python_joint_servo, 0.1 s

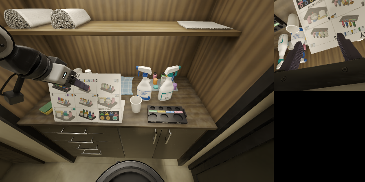R joints -106 103 50 121 57 83 -3, 574 162 415, 48 -22 -85, 42 91 0, 70. Torso joints 649. Base. Camera 253 -14 648, 74 -12 -67, -16 -99 0
arm.servo_j([-1.842, 1.802, 0.865, 2.115, 0.990, 1.446, -0.058])
arm.gripper.move(0.070)
torso.move(0.649)
base.move(0.000, 0.000, 0.000)

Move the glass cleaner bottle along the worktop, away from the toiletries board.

arm.servo_j([-1.842, 1.801, 0.866, 2.113, 0.990, 1.446, -0.057])
base.move(-0.028, -0.030, -0.095)
